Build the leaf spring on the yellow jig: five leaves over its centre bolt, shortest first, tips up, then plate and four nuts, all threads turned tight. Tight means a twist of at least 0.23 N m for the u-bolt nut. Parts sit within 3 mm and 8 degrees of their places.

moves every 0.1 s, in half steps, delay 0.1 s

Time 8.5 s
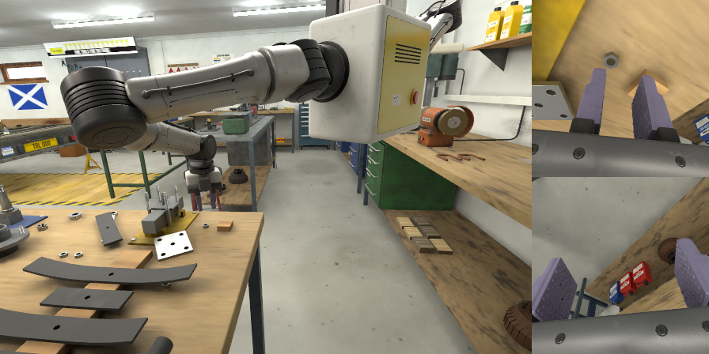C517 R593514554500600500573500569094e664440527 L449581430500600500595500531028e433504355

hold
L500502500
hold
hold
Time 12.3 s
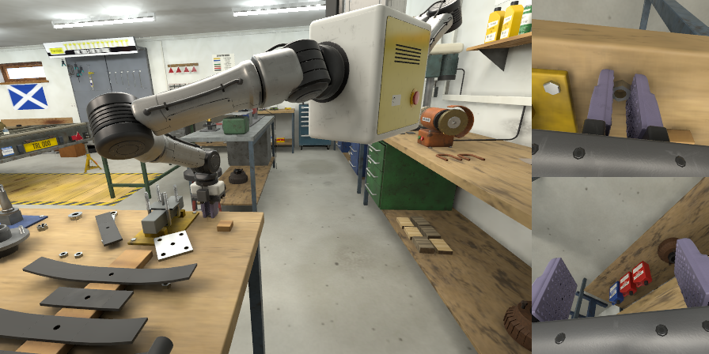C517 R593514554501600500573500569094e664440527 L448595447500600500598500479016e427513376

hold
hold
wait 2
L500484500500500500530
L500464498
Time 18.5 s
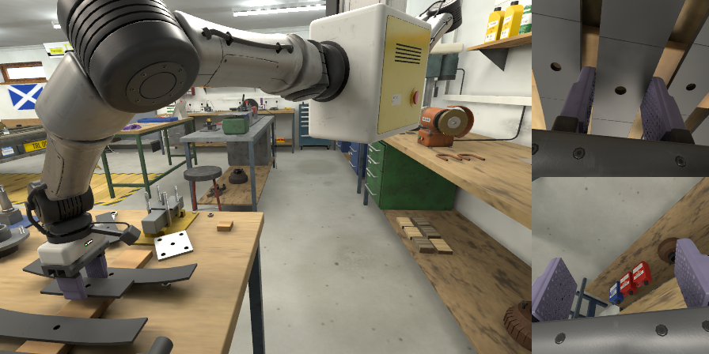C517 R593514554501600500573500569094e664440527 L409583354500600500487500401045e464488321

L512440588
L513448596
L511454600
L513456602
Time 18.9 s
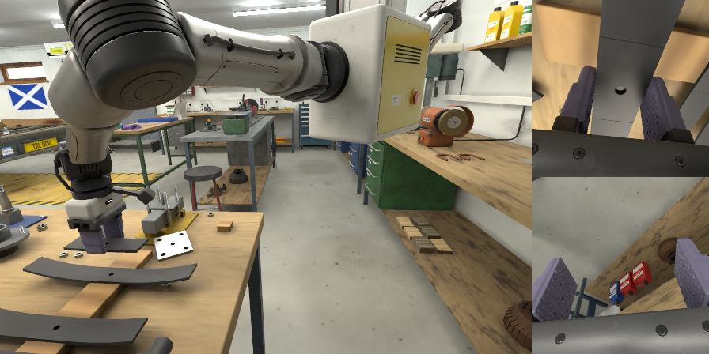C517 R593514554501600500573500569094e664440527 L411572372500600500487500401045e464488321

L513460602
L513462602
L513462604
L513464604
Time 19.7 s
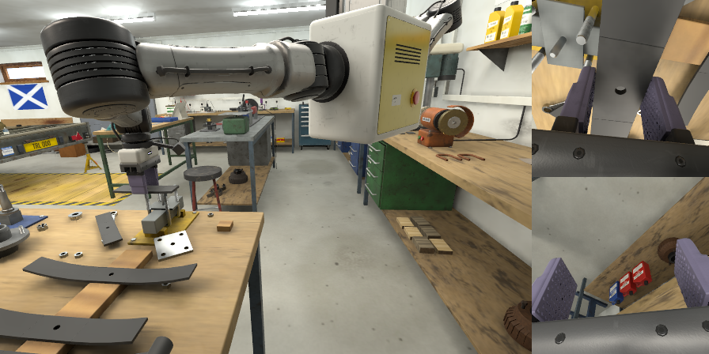C517 R593514554501600500573500569094e664440527 L417558415500600500487500401045e444492338

L512504582
L507516552
L503520524
L500516504e494496508
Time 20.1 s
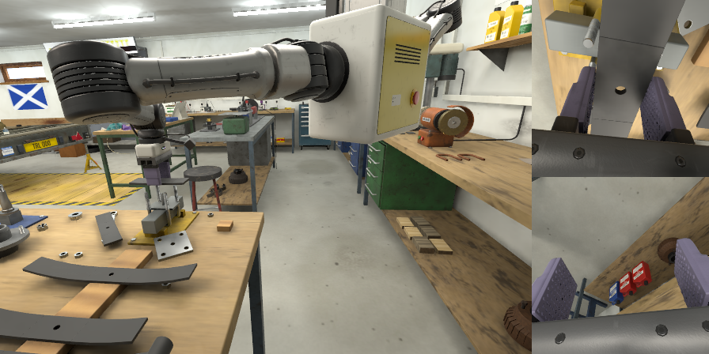C517 R593514554501600500573500569094e664440527 L419559429500600500487500401045e435495350

L500508500
hold
hold
hold
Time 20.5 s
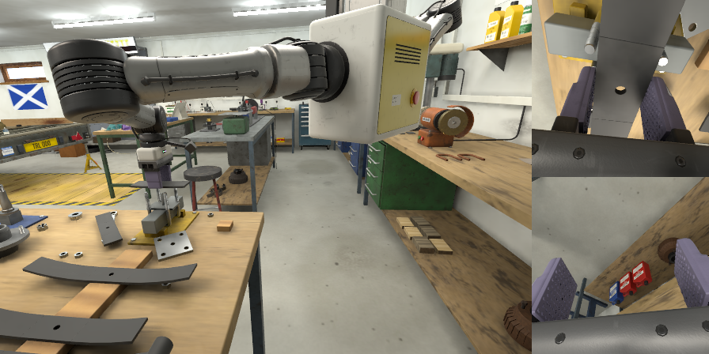C517 R593514554501600500573500569094e664440527 L419561430500600500487500401045e435495352

hold
hold
hold
L498496498
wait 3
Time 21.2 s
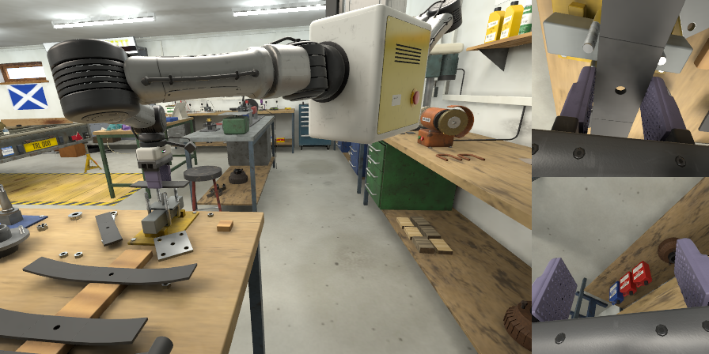C517 R593514554501600500573500569094e664440527 L418561429500600500487500401045e435495351

L498510502502500500500
L496524502
L498536500
L500542500
L500546500
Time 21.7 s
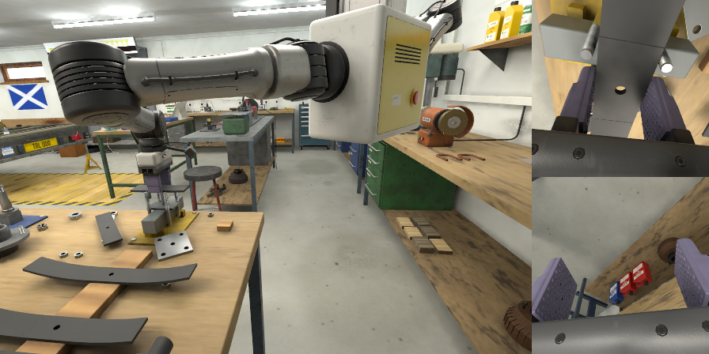C517 R593514554501600500573500569094e664440527 L418565429500600501487501401045e434496352

L500546500
L498534500
L500524500500500500511
L498512500
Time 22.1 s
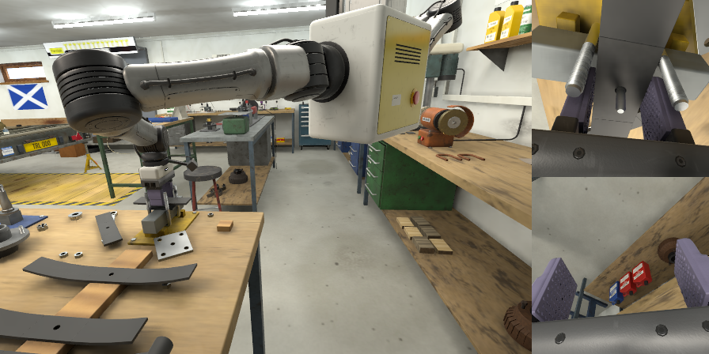C517 R593514554501600500573500569094e664440527 L418574429500600501487501401045e433498354

hold
hold
L500500500
hold
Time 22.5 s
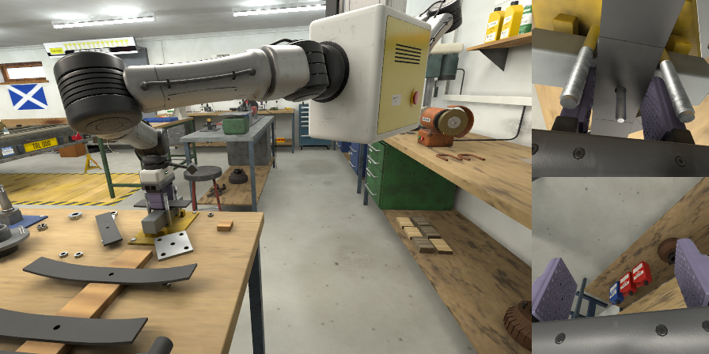C517 R593514554501600500573500569094e664440527 L418576429500600501487501401045e433499355

hold
hold
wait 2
L500484500
L500464500
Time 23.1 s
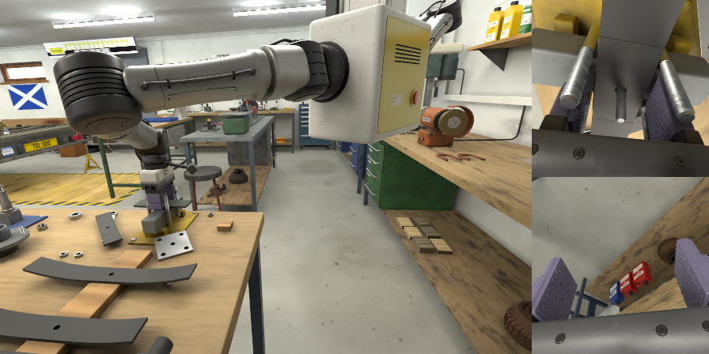C517 R593514554500600500573500569094e664440527 L418576429500600501487501401056e433499355

L500436500
L498420500500498500500
L494428498500492500500
L490448498500482500500
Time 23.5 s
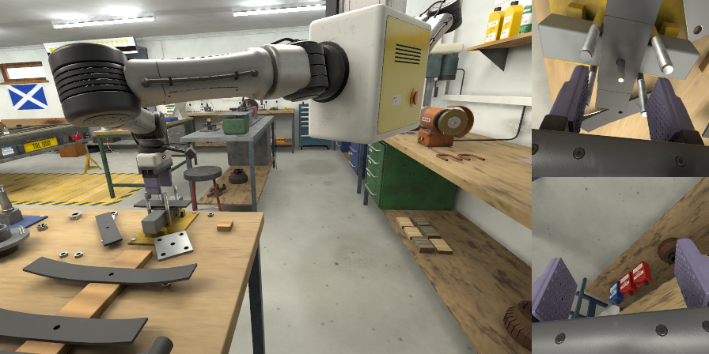C517 R593514554500600500573500569094e664440527 L418562429499600501488501401056e434496352

L484470500500472498500
L478484499500464498500
L472494499500460500500
L470500499500454500500
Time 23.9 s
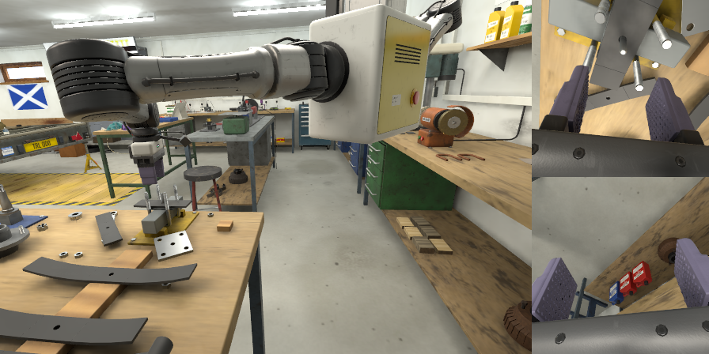C517 R593514554500600500573500569094e664440527 L414557429500600501509501400056e435495351

L460506499500440500500
L450512497500424500500
L440518496500408500500e490502518
L436524496500400498500e487500524
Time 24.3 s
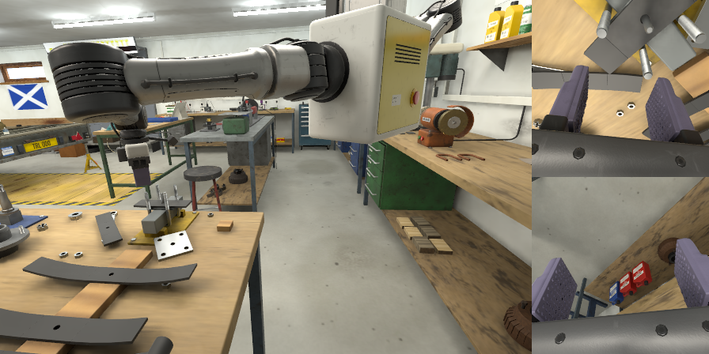C517 R593514554500600500573500569094e664440527 L405558428500600501553501415056e434495353

L434526498500398498500
L434530498498398500500
L434534496498396500500
L436536496500398500500
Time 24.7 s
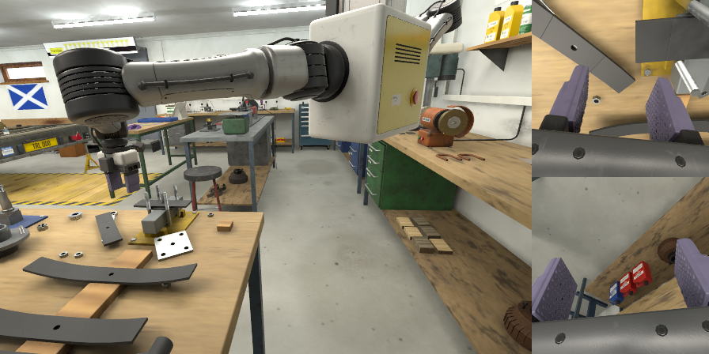C517 R593514554501600500573500569094e664440527 L392564428500600500596500472056e431496358

L444534497500410502500
L454532499500426502500
L464528499500442500500
L470528499500454500500e493506522
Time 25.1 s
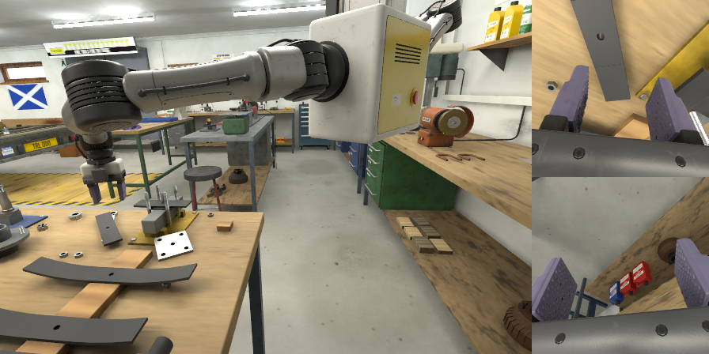C517 R593514554501600500573500569094e664440527 L381571427500600500595500531056e429500364

L474530499500460502500e491506524
L476536499500464502500
L484538498500474500500
L492532498500486500500
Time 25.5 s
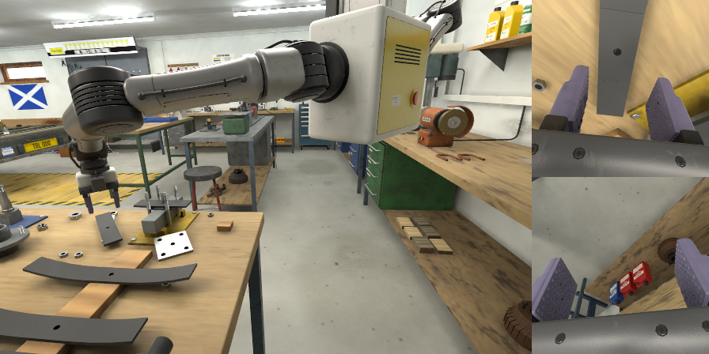C517 R592514554500600500573500569094e664440527 L376578427500600500583500556056e427502369

L496520500
L498510500
hold
hold
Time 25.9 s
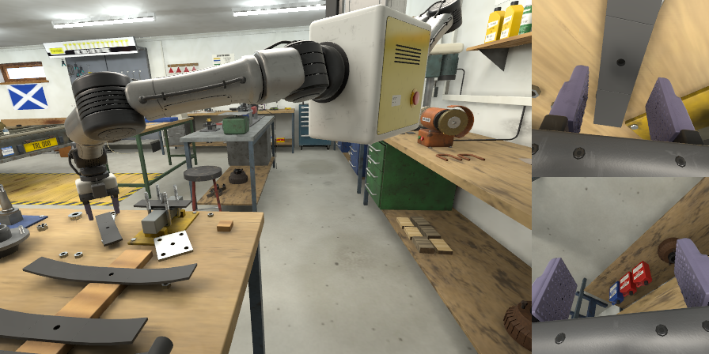C517 R593514554501600500573500569094e664440527 L375582427500600500581500559056e427504371

hold
L500514500
L502528500
L502546502498500498500
L502552502
L502544502
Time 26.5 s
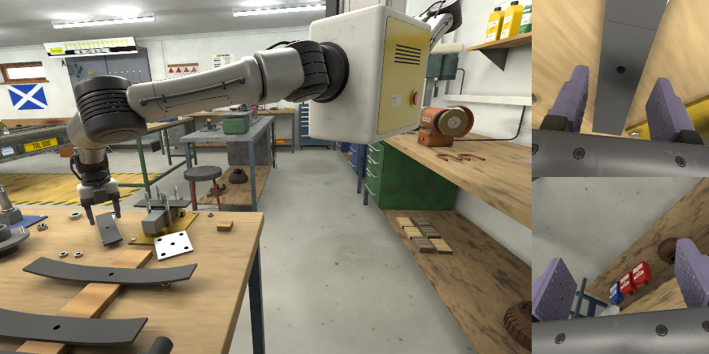C517 R593514554500600500573500569094e664440527 L375585427500600500581500559056e426506373

L502526500
L500510500
hold
hold
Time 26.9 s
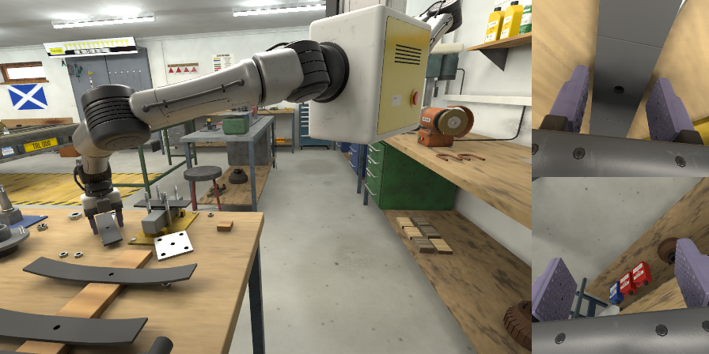C517 R593514554501600500573500569094e664440527 L375593427501600499581500559056e426510376

L500500500500500500460
L500500498500500500460
L500500500500500500460
L500500500
L500500500500500500460
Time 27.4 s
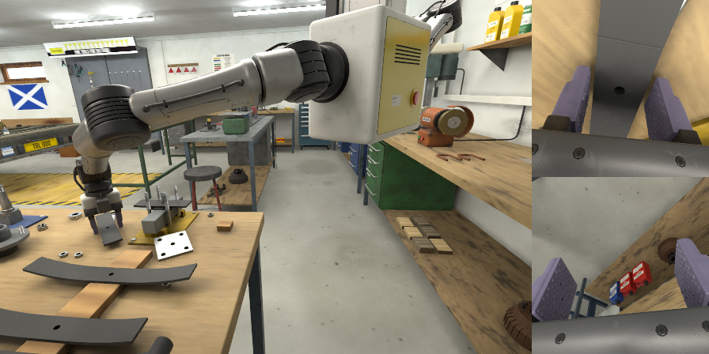C517 R593514554500600500573500569094e664440527 L375593427501600499581500559049e426510376

L500500500500500500490
L500500500500500500490
L500500500500500500490
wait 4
L500486500
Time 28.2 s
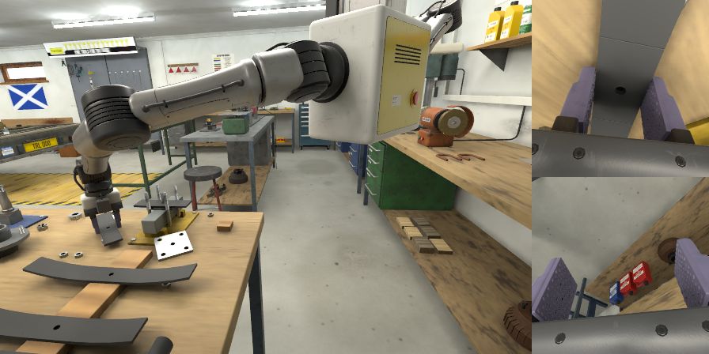C517 R593514554500600500573500569094e664440527 L375593427500600499581500559045e426510376

L500464500
L502430502500498500500
L506402502500494500500
L522390503500486502500e505450458
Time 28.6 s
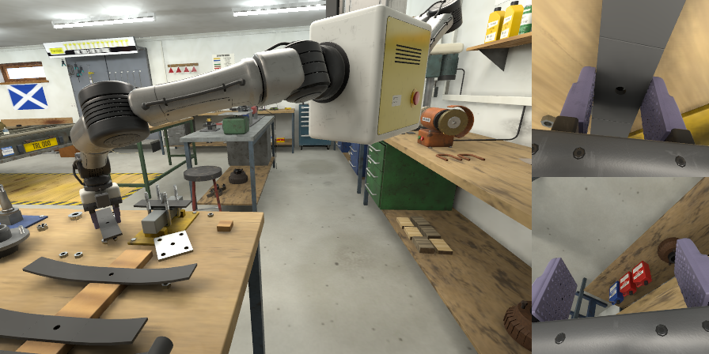C517 R593514554501600500573500569094e664440527 L376587427501600499580500560045e427507373

L538392501500478502500
L560404504500468500500
L578418504498460500500
L594436506498452502500
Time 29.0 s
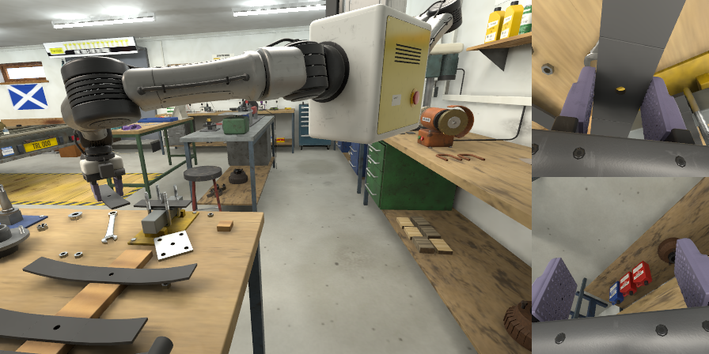C517 R593514554500600500573500569094e664440527 L383566427500600499571501571045e429498364

L602452507498446502500
L606466505498442502500
L604478505498444500500
L590498504498452500500
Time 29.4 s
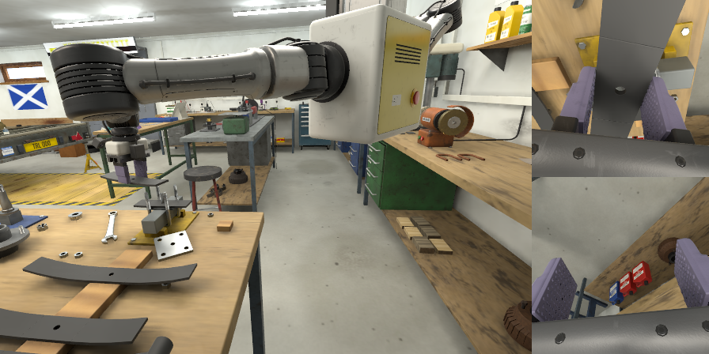C517 R593514554501600500573500569094e664440527 L403556429498600497540503592045e433495355

L570514504500462500500
L542524501500476500500
L520526499
L506520500500498500500
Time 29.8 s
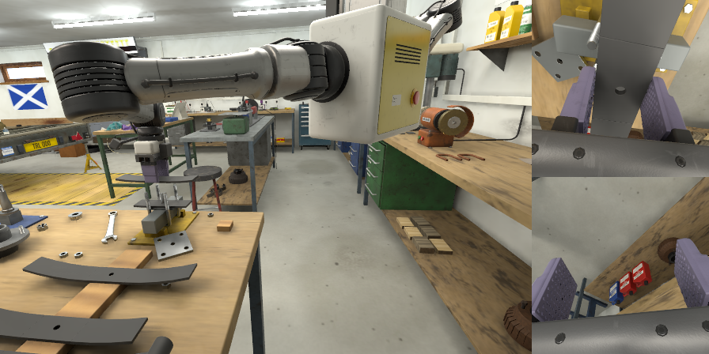C517 R593514554501600500573500569094e664440527 L418558429499600496513504599045e434495353

hold
L498500500
hold
hold
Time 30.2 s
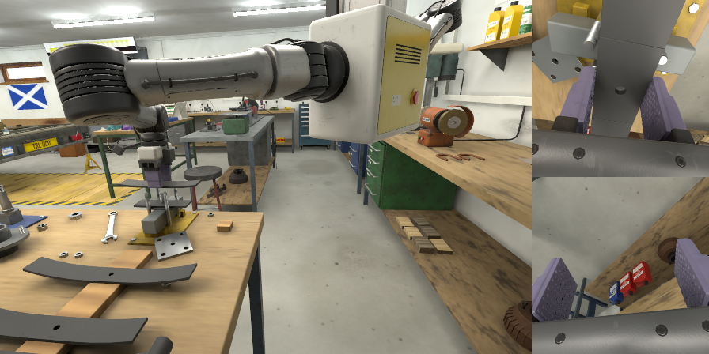C517 R593514554501600500573500569094e664440527 L418561429499600496513504599045e434496353

L500496500
L500498500
L500506500
L500518500500498498500
L500530500
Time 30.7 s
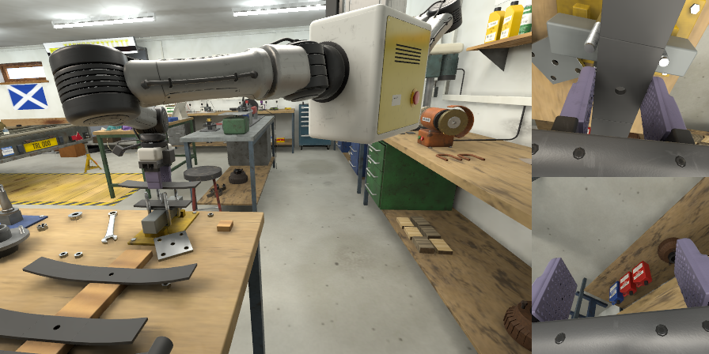C517 R593514554501600500573500569094e664440527 L418562429499600496513504599045e434496353

L500538500
L500542500
L500540500
L500528500e496504510
